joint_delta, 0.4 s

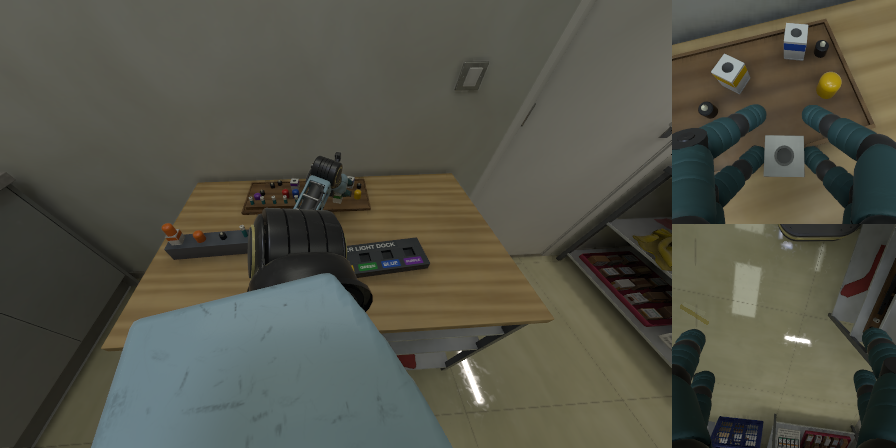R joints 128 50 -117 116 -67 83 149, 411 -181 273, 0 0 -100, 0 100 0, 112, tips 19 -66 131, 19 66 131, -19 66 131, -19 -66 131. L joints -18 19 62 111 19 -77 101, 257 695 108, 31 57 -76, 87 -49 -1, 25, tips 19 21 131, 19 -21 131, -19 -22 131, -19 22 131. Torso joints 718. Base. Head 74 47. Camera 74 77 618, 18 65 -73, 96 -27 0

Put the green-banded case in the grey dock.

L418426516622660499346501t500500500i500500500m500504499r500495499 B500500500 E499500
